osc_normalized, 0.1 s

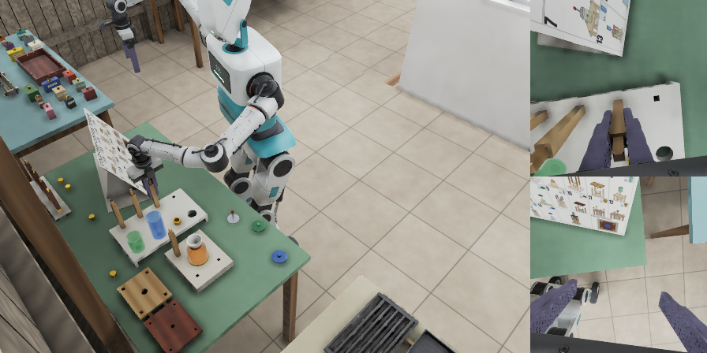R 410 -367 1145, 0 0 -100, 0 -100 0, 128. L 540 141 851, 0 0 -100, -97 -24 0, 17. Base. Camera 642 1389 2112, -31 -63 -72, -89 46 -3

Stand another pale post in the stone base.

[0.000, 0.000, 0.000, 0.000, 0.000, 0.000, -1.00, -0.001, -0.001, 0.009, 0.000, 0.000, 0.000, 1.00, 0.000, 0.000, 0.000]
